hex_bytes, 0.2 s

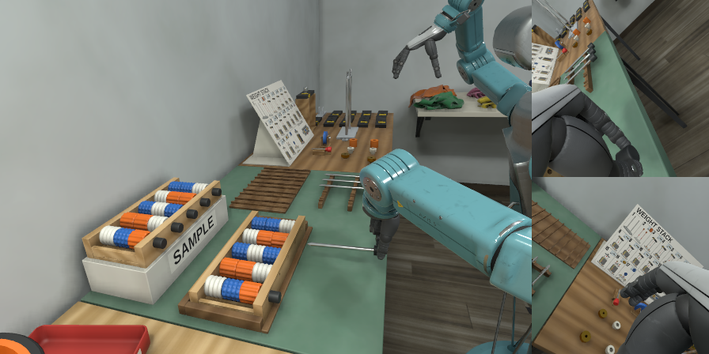R 447 130 1077, 0 100 0, -88 0 47, 96, tips 15 -12 123, 21 106 124, 4 106 125. L 198 396 574, -4 100 3, -19 2 -98, 6, tips 16 -31 124, 16 -60 125, 7 -45 62. Base. Camera 447, -3 37 93, 100 7 0

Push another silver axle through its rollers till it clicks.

80080080080080080000080080080080080080080080080079DA46829800800800FFF800800800800800800800800800800800800
